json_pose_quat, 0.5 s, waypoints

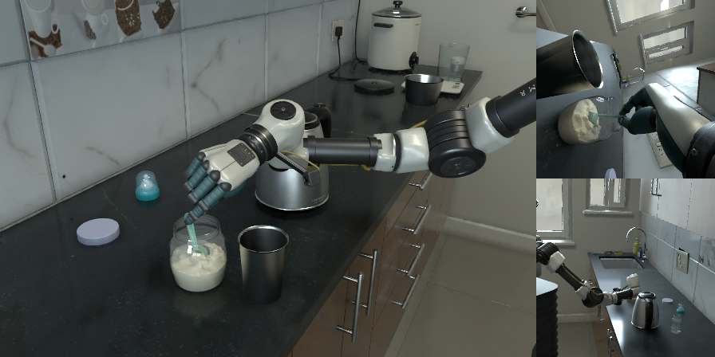R 609 -375 114, 71 -1 -70, 41 81 41, 0, tips 17 42 124, 19 53 125, 7 45 63, -10 43 56, -22 41 51. Camera 685 302 488, -26 -87 -42, -96 28 1
{"arm": {"position": [0.609, -0.375, 0.114], "rotation": [0.371, 0.283, 0.877, 0.111], "gripper": 0.000, "thumb": [0.017, 0.042, 0.124], "index": [0.019, 0.053, 0.125], "middle": [0.007, 0.045, 0.063], "ring": [-0.010, 0.043, 0.056], "little": [-0.022, 0.041, 0.051]}}

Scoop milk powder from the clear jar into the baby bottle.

{"arm": {"position": [0.600, -0.385, 0.119], "rotation": [0.386, 0.380, 0.826, 0.157], "thumb": [0.021, 0.057, 0.118], "index": [0.019, 0.039, 0.119], "middle": [0.007, 0.044, 0.063], "little": [-0.021, 0.041, 0.052]}}
